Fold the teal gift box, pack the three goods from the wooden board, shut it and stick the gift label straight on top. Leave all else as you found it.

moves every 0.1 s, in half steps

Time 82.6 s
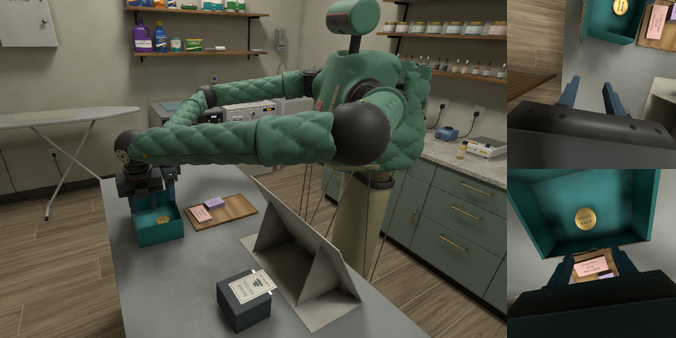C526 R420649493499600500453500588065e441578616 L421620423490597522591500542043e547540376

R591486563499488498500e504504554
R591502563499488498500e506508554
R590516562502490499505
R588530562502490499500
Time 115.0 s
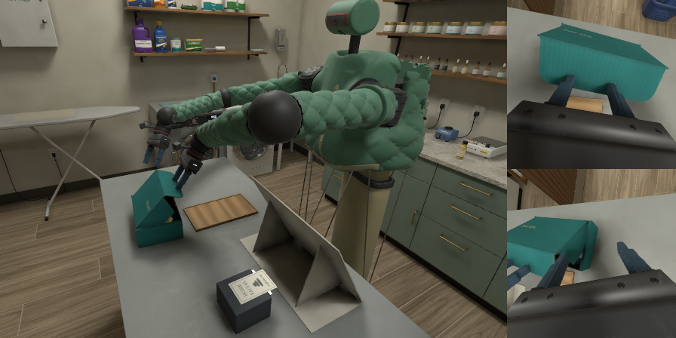C526 R387634526478582447427523565089e457590669 L425637489449582476458501591060e512543402

R466488455516482468504
R480498433514482471500
R493504410513484473503
R508512394513484473500
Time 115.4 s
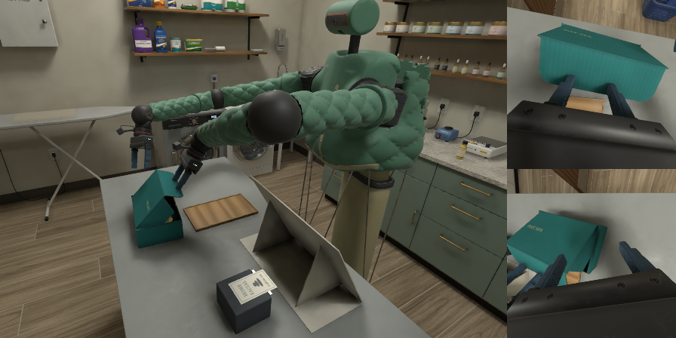C526 R382634513503589454425533558096e448588646 L425637489449582476458501591060e512542401

R515514394514486475503e471502342
R519516394512486476500e478500337
R516516397512486476504e489500333
R518516397512486476500e497500319
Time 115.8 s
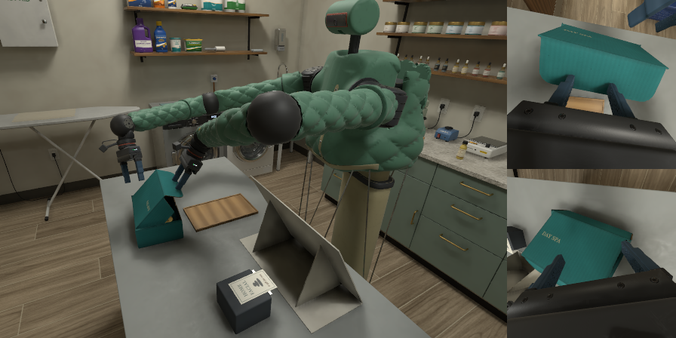C526 R384638491524590463426542553103e443587617 L425637489448582476458500591060e512542402

R517518401512486476500
R515538421510490481500
R512562448506494489500
R510568481503496497500
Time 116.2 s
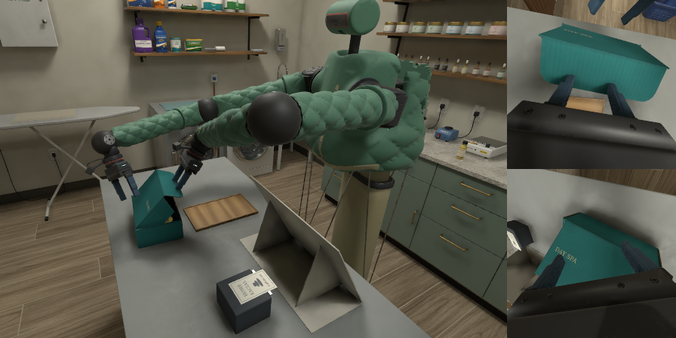C526 R386647474540587472429549551103e445589590 L425637489448582476458500591060e512542402

R511560502
R518540512501500502500
R522522513e505512490
R516504509
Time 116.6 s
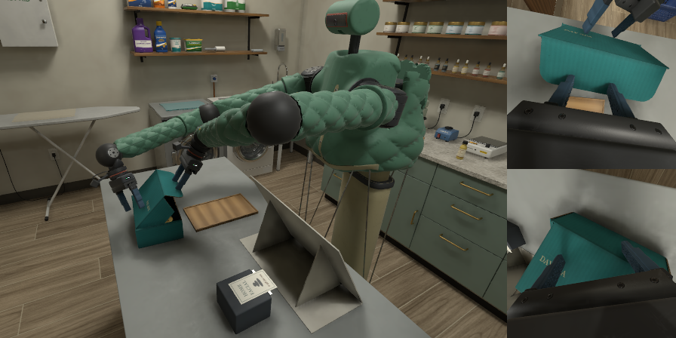C526 R389656474540587473428549550103e446594590 L425637489448582476458500591060e512542402

hold
hold
hold
R503500501501498502500 L497514499
